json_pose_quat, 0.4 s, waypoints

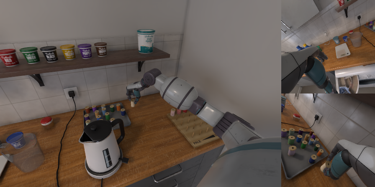R 731 -491 117, 10 2 -99, 97 21 11, 12, tips 21 35 153, 23 78 155, 9 55 80. L 448 455 326, 0 0 -100, -100 0 0, 119, tips 21 14 152, 30 -130 154, 6 -130 154. Base. Head -39 32. Camera 119 -57 632, 66 -54 -52, -64 -77 0
{"right": {"position": [0.731, -0.491, 0.117], "rotation": [0.034, 0.626, 0.778, 0.041], "gripper": 0.012, "thumb": [0.021, 0.035, 0.153], "index": [0.023, 0.078, 0.155], "middle": [0.009, 0.055, 0.080]}, "left": {"position": [0.448, 0.455, 0.326], "rotation": [0.001, 0.707, -0.707, 0.002], "gripper": 0.119, "thumb": [0.021, 0.014, 0.152], "index": [0.030, -0.130, 0.154], "middle": [0.006, -0.130, 0.154]}, "base": [0.000, 0.000, 0.000], "head": [-0.689, 0.551]}

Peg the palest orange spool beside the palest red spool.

{"right": {"position": [0.594, -0.568, 0.118], "rotation": [0.032, 0.667, 0.744, 0.036], "gripper": 0.000, "thumb": [0.022, 0.044, 0.150], "index": [0.025, 0.069, 0.152], "middle": [0.009, 0.055, 0.079]}, "left": {"position": [0.447, 0.455, 0.326], "rotation": [0.000, 0.707, -0.707, 0.000]}}
